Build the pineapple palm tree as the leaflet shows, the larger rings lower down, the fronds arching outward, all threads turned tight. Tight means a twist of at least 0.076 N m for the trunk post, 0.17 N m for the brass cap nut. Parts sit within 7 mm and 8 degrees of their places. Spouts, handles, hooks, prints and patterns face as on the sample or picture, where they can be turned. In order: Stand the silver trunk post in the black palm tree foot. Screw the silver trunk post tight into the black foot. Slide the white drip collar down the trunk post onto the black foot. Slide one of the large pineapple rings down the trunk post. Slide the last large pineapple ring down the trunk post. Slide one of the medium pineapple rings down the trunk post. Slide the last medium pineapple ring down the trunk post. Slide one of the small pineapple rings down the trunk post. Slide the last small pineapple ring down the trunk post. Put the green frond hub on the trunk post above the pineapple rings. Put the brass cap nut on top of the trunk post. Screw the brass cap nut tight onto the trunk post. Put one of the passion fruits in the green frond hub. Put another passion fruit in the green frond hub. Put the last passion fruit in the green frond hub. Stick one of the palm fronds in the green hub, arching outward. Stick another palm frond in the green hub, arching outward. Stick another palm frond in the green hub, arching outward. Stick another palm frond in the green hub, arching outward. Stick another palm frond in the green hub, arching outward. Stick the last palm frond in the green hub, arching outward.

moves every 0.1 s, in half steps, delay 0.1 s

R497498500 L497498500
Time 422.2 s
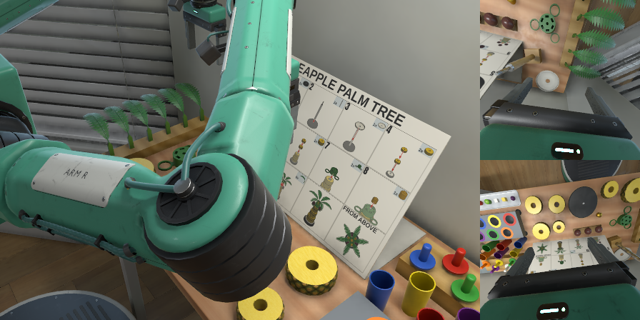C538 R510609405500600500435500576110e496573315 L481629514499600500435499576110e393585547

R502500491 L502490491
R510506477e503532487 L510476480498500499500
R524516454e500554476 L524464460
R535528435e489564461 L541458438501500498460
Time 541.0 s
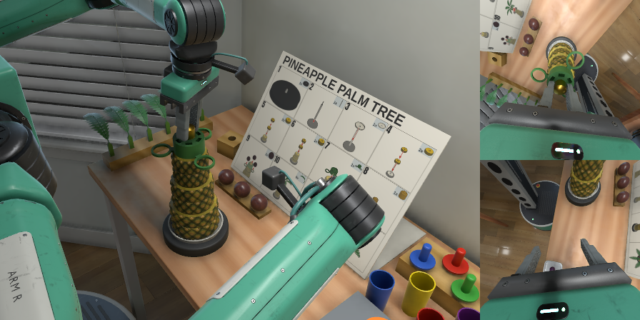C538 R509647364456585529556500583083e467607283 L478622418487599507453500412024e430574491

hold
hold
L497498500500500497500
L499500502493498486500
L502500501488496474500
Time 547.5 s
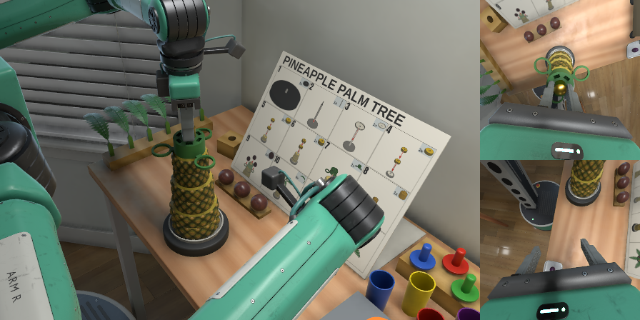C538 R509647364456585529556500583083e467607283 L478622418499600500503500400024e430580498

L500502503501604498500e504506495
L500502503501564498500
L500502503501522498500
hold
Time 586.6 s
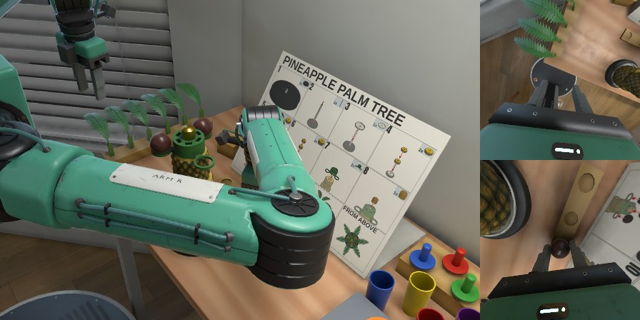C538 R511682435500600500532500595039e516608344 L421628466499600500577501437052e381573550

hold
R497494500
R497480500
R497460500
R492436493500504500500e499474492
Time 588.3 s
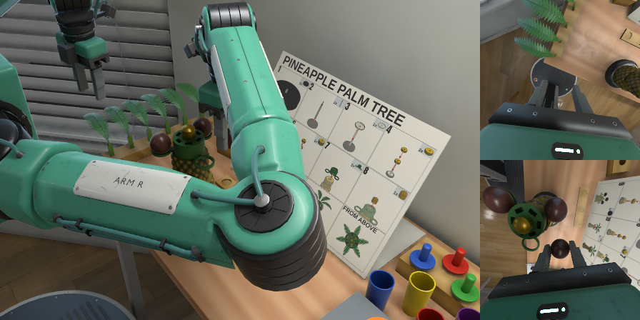C538 R495625419500600500557500582037e509589328 L421629466499600500577501437052e381573550

R452482455500508500500
R465504470
R479514484499502502500
R491512495
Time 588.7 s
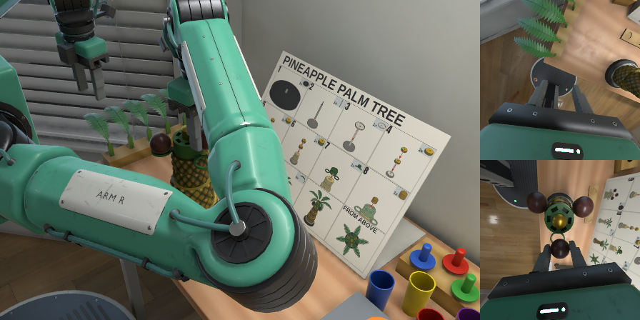C538 R486621409501600500563499578037e505589321 L421628466499600500577501437052e381573550

hold
hold
hold
R497508500
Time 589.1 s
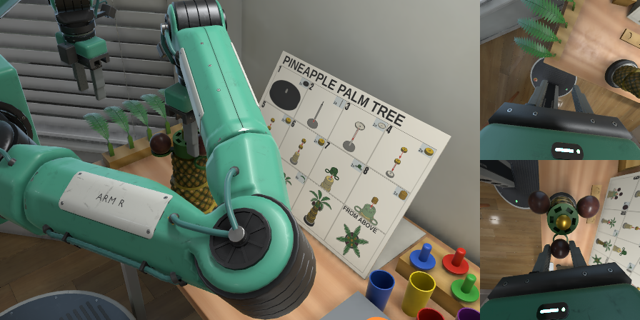C538 R485622409500600500563500578037e505590321 L421628467499600500577501437052e381573550

R496518502
R496520502
R497516500
R497514500
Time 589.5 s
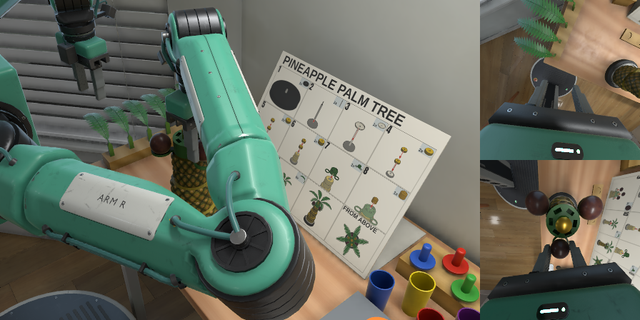C538 R485626409500600500563500578037e505591320 L421628467499600500577501437052e381573550

R497512500
R497506500
hold
R497498500
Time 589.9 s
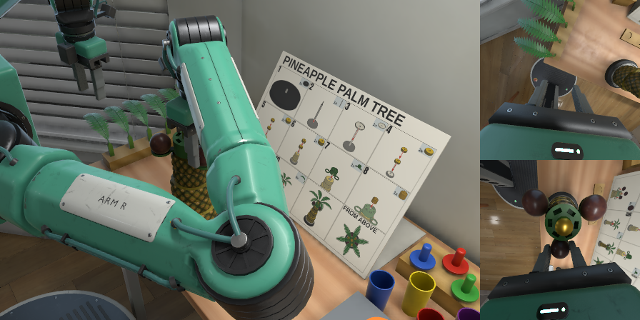C538 R485628409500600500563500578037e505592320 L421628467499600500577501437052e381573550

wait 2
Le490474496
Le478446489
Le475436483
Le475438480
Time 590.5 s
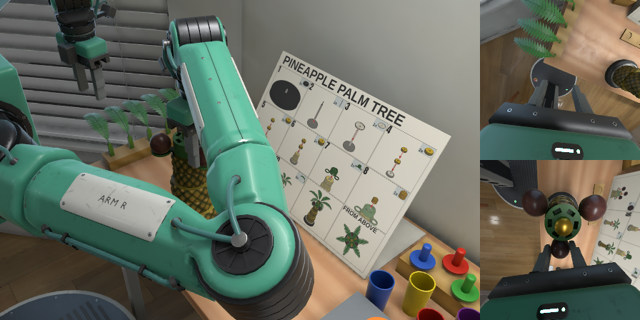C538 R485629409500600500563500578037e505592320 L421629467499600501577501437052e379567549

Le476440479
Le479446479
hold
hold
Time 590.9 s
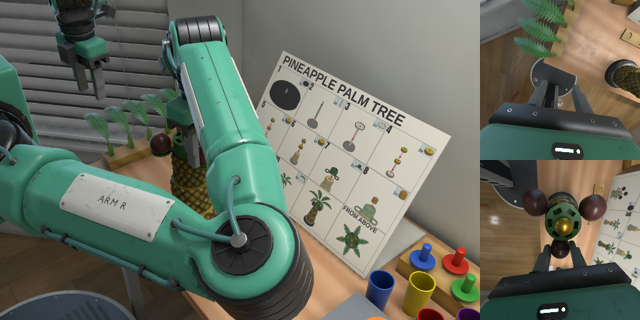C538 R485628409500600500563500578037e505592320 L421628467499600501578501437052e374554544

hold
R497498500500500500514
hold
hold
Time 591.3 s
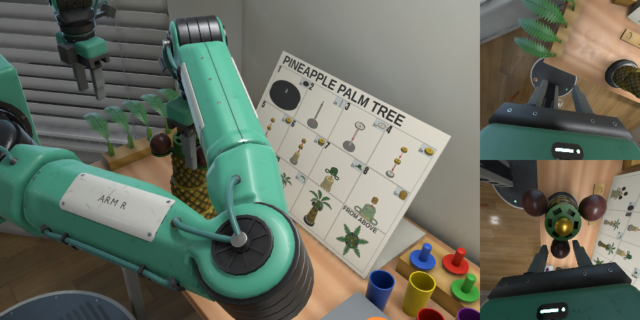C538 R485628409500600500563500578051e505592320 L421629467499600500577501437052e373553544

hold
R497496500 L497500500500498500500
R497482500 L498514506497484500500e496502502
R497464500 L497532513497468500500e495506506
R498452499 L496546520497450500500e493508508
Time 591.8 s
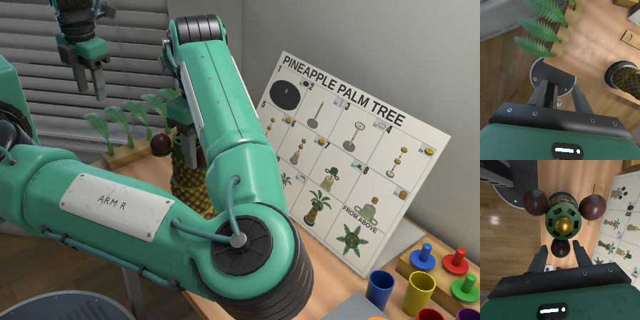C538 R485627409500600500563500578051e505591320 L421630467499600500581501441052e373553544

R502448491 L496552520497438500497e496510507
R514456469 L497552519497434500500e498510506
R528472444 L497548516496432502497e499508504
R539488425 L498546514497432500500e499506504
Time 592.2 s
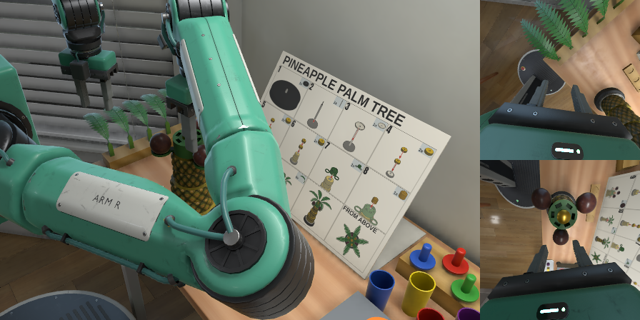C538 R487617406500600500563500578051e504590318 L421641471499600498598500480049e372554545

R544500416 L498546514497432500497e502508504
R547512413 L498552514496432499500e505508504
R545518415 L498558517496434499497
R546524418 L498554514498442499500
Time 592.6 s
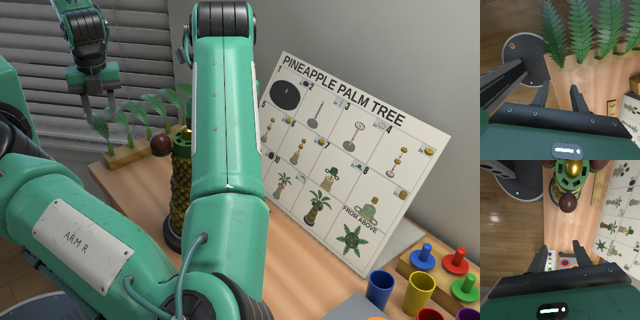C538 R497617388500600500563500578051e493598303 L421652475501600495595501531043e372556546

R544530419 L498542509498456499497
R543534421 L498524506498474499500
R538534427 L497508503500490500497
R529528446e460522473
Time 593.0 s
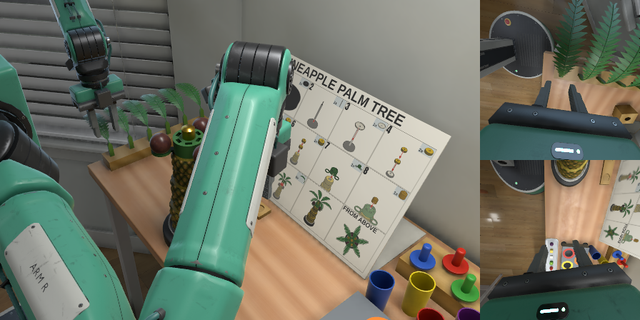C538 R507624371500600500563500578051e479607290 L421662477504600494579501561037e375559547

R518520465e476520485 L497498500500502500497
R509510484
L497498500500500500497
hold
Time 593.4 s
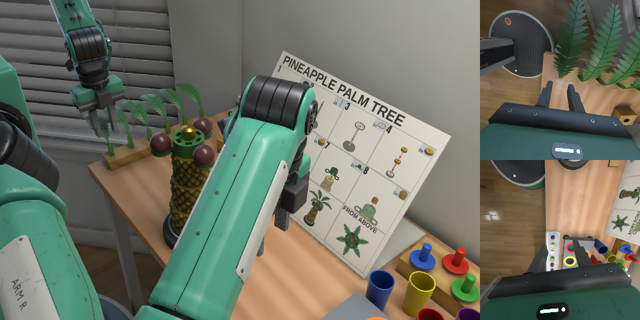C538 R512629362500600500563500578051e473611286 L421662477503600494579501561031e375559547

L497498500500500500497
L497500500500500500495
L499512502
L499524502501500498500
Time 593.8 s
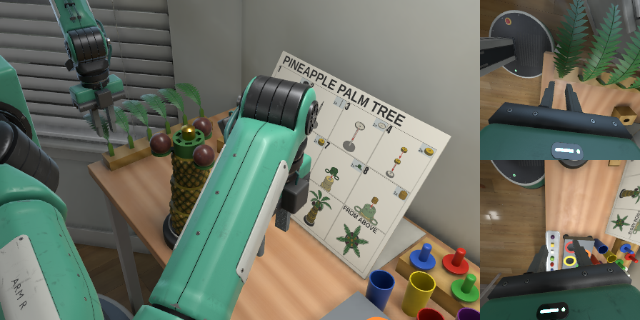C538 R512629362500600500563500578051e473610286 L421662477503600495579501561023e375559547

L499536502e523514499
L499542502e525520498
L499536502e521522500
L497526500e516518500
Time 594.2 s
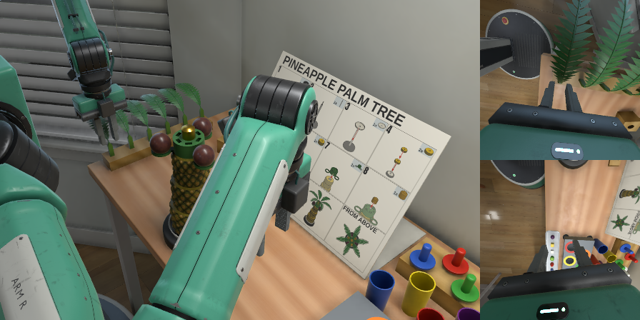C538 R512629362500600499563500578051e473610286 L422669477504600495579500561023e379563547

L497514497e510510501
Le506504500
hold
L499498502500500500478
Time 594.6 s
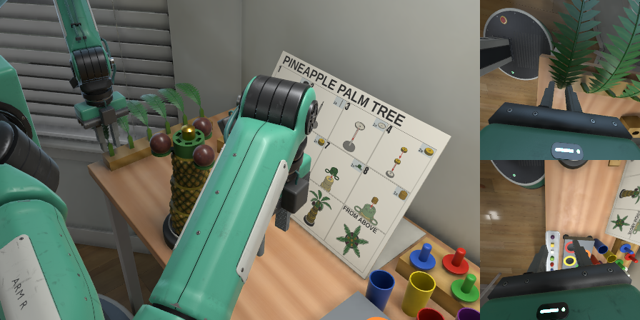C538 R512628362500600500563500578051e473610286 L422673477504600495579500561023e381565547

hold
L497500500
hold
hold
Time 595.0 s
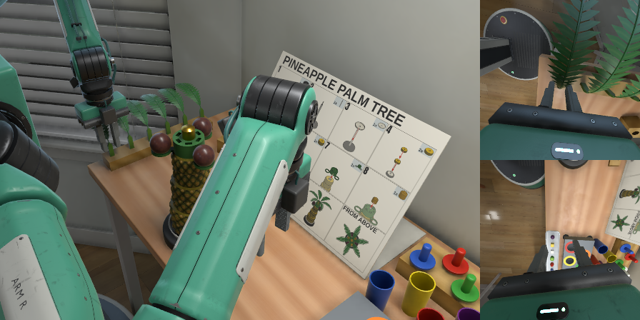C538 R512629362500600499563500578051e473610286 L422673477504600495579500561013e381565547

hold
L497496500
L496482502
L496466502
L496456502
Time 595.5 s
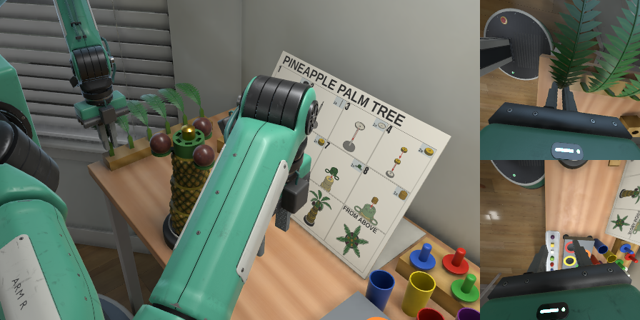C538 R512629362500600499563500578051e473610286 L422672477504600495579500561010e380564547

L498450499
L512438486500496500500e489462485
L526430470500494500500e507456471
L538428456502490501500e523458462
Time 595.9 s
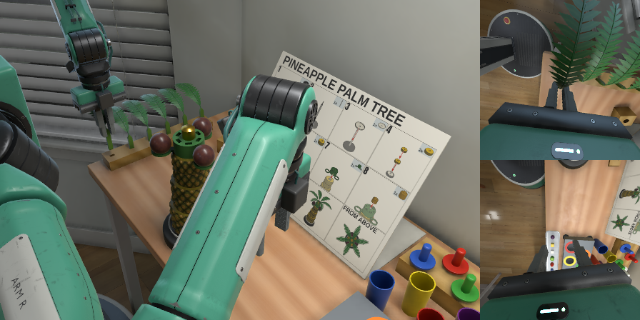C538 R512628362500600499563500578051e473610286 L423660476504600495578500562010e376558546

L546426450502488501500e533462457
L550426446502486501500e537462452
L550428443500484500500e538466448
L550430443500484500500e536468447
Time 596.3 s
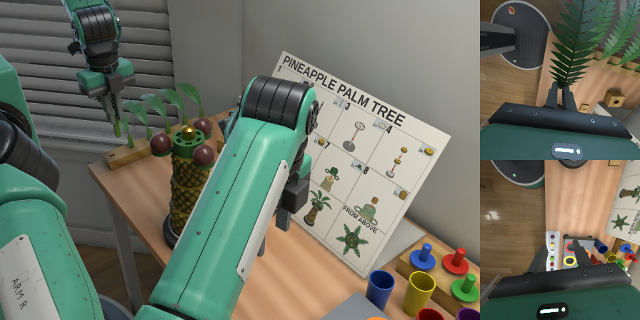C538 R512629362500600499563500578051e473610286 L433644466503600497573500569010e382548536

L552432444502484501500e537470445
L552432444502482501500e539472441
L551434441502482501500e536474438
L551434441502482501500e535476435
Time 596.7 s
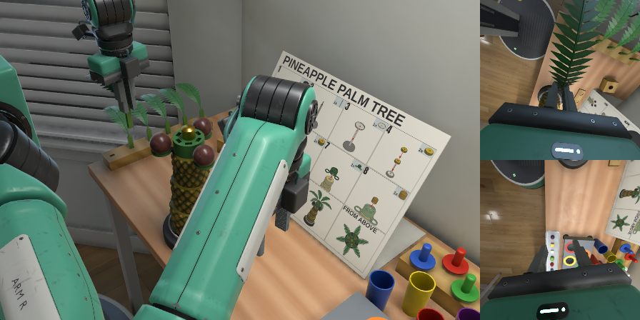C538 R512629362500600499563500578051e473610286 L445629453502600498563500578010e390541524

L553434440500482500500e535480435
L554434441500482500500e534484434
L554436441502484501500e535488430
L554438438502486501500e536490425
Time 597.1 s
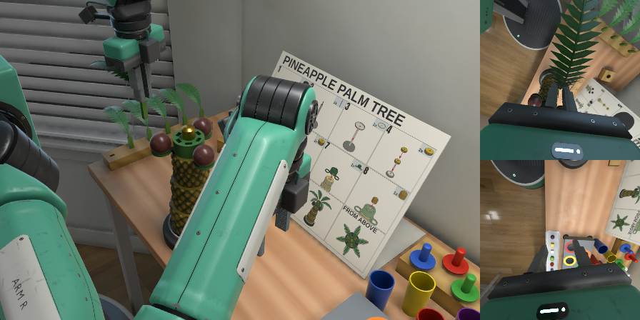C538 R512629362500600499563500578051e473610286 L457615440501600499552500585010e397536509

L555440437500486500500e536494425
L551450441500488500500e536500428
L546462447500492500500e534506434
L532490464500494500500
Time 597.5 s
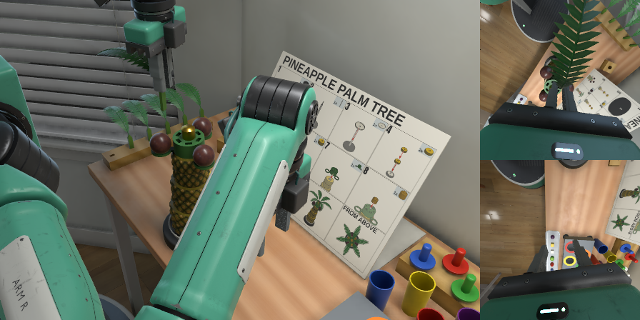C538 R512629362500600499563500578051e473610286 L469603426499600500543500590010e405535493

L517518480
L505534494
L498538499
L497524500
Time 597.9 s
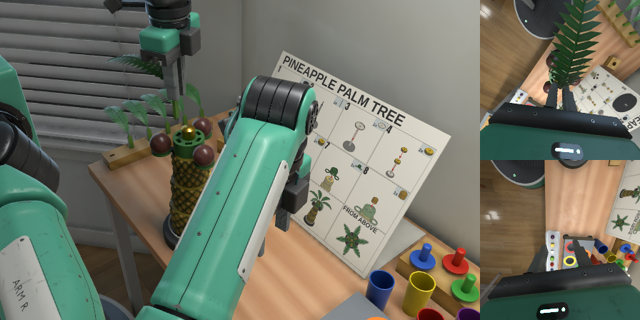C538 R512629362500600499563500578051e473610286 L474605420499600500540500591010e409537487

hold
hold
hold
hold
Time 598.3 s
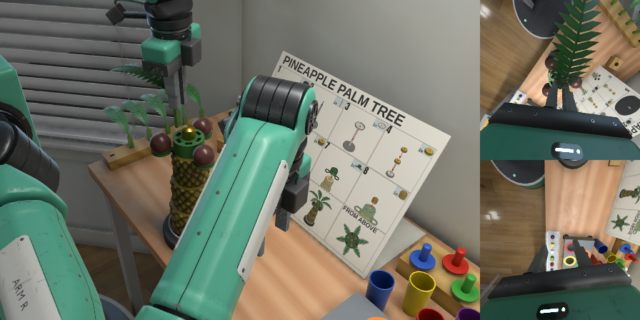C538 R512629362500600500563500578051e473610286 L475608420499600500540500591010e410539488

L497504500
L497508500e501500493
L497510500e501500493
L496508499500502497500e504504498
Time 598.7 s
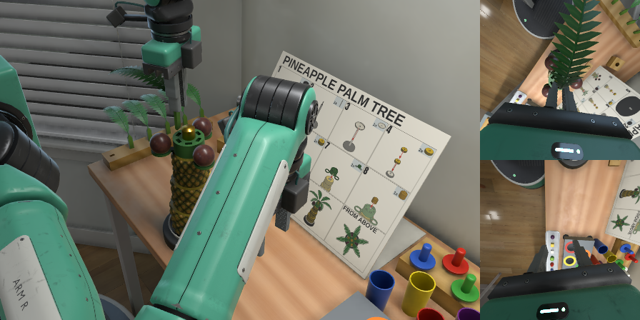C538 R512629362500600499563500578051e473610286 L475610420499600500540500591010e410538487

L496510502e506506500
L496510502
L497510500
L497510500
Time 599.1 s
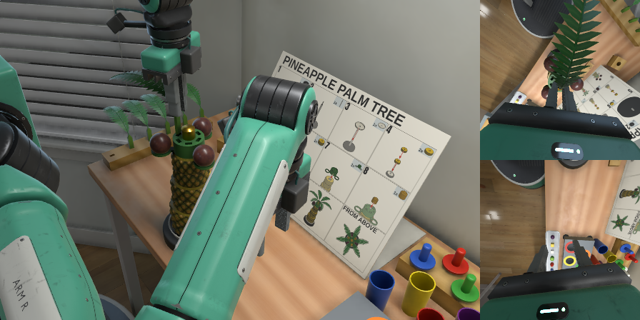C538 R512629362500600499563500578051e473610286 L474612420500600500541500591010e410539488

L497510500
L497510500
L497510500
L497510500
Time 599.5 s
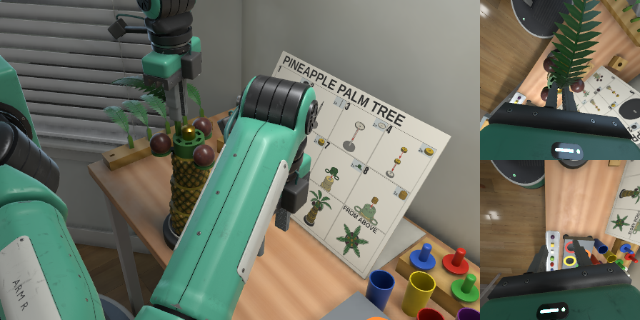C538 R512628362500600500563500578051e473610286 L475614420500600500541500591010e411540488

L497512500
L497512500
L497512500
L497512500
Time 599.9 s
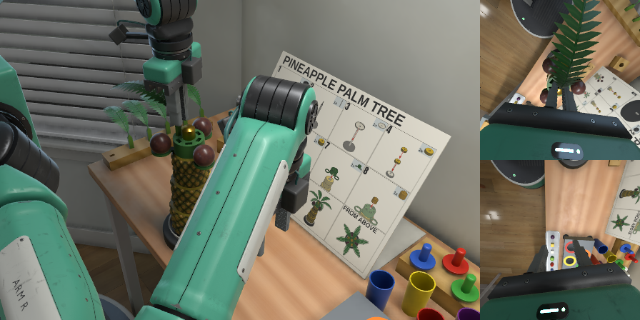C538 R512629362500600500563500578051e473610286 L475617420500600500541500591010e412541488

L496512502
L496508502
hold
L499504502
hold
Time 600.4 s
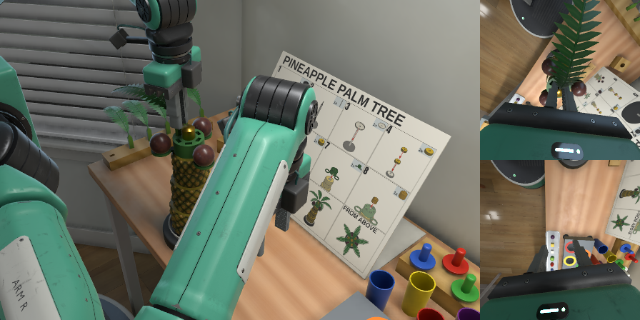C538 R512628362500600500563500578051e473610286 L474618420501600500541500591010e412541488

hold
L497506500
L497508500
L497510500
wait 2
L499504502
L499500502500500500511
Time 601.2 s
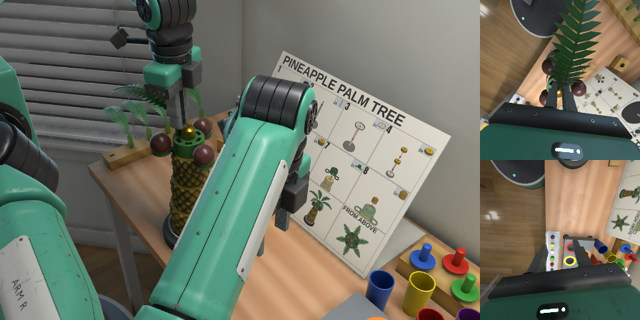C538 R512629362500600500563500578051e473610286 L474618420500600500541500591010e413542488

L497498500
hold
hold
L496494502e499494492
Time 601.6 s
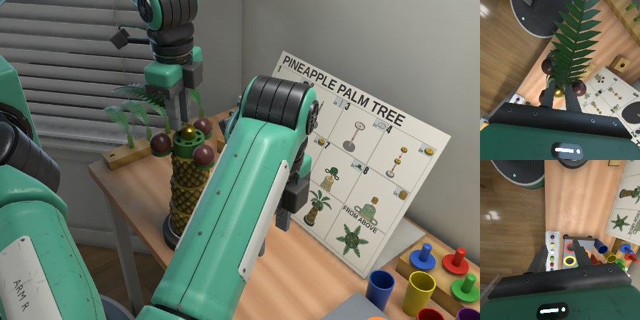C538 R512629362500600499563500578051e473610286 L475618420500600500541500591021e413542488

L497480500
L498462499
L501446498
L505438504
